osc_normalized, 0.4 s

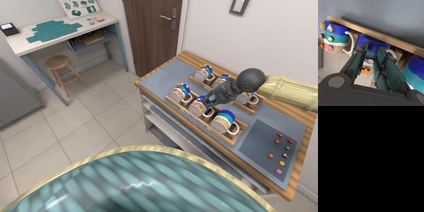R 615 42 915, 11 44 -89, -19 -87 -46, 24. Base. Camera 114 38 1438, 52 31 -80, 52 -86 0

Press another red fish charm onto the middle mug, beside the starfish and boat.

[0.003, -0.001, 0.004, 0.006, 0.004, -0.005, 0.36, 0.000, 0.000, 0.000]
